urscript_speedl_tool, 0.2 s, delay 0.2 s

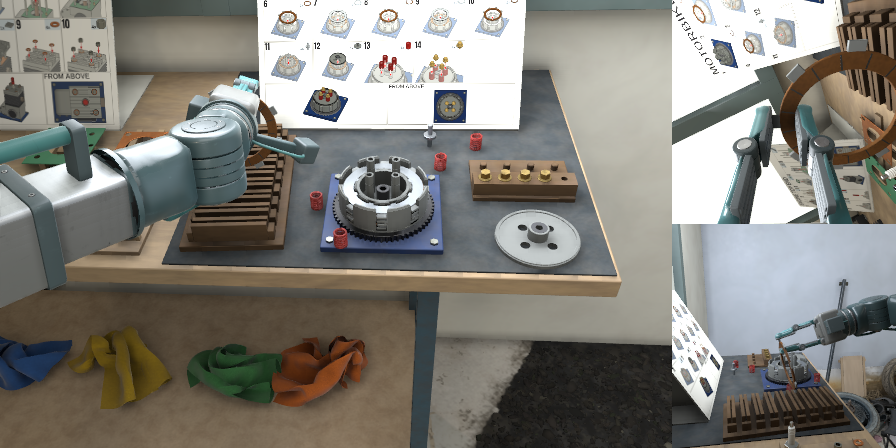R -141 418 728, 1 25 97, -34 91 -23, 19. Base. Camera 581, -3 66 75, 100 5 0

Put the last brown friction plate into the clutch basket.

speedl(in_tool([0.075, -0.018, -0.005, -0.68, 0.21, -0.13]), a=5)
rq_move(255)
set_base([0.000, 0.000, 0.00])
